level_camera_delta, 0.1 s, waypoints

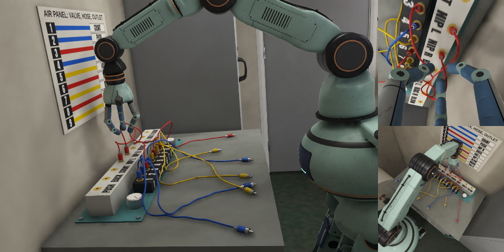R -239 270 1047, -1 100 9, -96 -4 29, 26, tips 0 -21 147, 18 10 147, -18 10 147. Base. Camera 1271, -3 26 96, 99 11 0

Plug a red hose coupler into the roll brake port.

R500492501500470497506t500495500i505503500m495503500 B499500500
